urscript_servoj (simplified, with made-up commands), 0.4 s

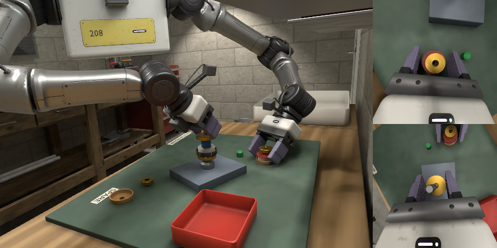R joints 59 16 -91 103 -100 46 -30, 357 133 135, -23 67 -71, 95 32 0, 43. L joints 4 62 -37 105 -81 48 -74, 364 293 38, 10 -70 -70, -99 -15 0, 61. Torso joints 558. Base. Camera 920 -123 306, -91 33 -25, 36 93 -8
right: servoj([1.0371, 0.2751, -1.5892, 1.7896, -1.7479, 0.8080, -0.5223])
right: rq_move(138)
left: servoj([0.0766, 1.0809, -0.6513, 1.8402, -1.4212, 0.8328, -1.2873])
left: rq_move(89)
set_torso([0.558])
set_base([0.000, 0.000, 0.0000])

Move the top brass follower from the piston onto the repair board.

right: servoj([1.1200, 0.2824, -1.5335, 1.8801, -1.7170, 0.8755, -0.4232])
right: rq_move(154)
left: servoj([0.1068, 1.1660, -0.6268, 1.9935, -1.4366, 0.8392, -1.1319])
left: rq_move(100)
set_base([0.000, 0.000, -0.0001])
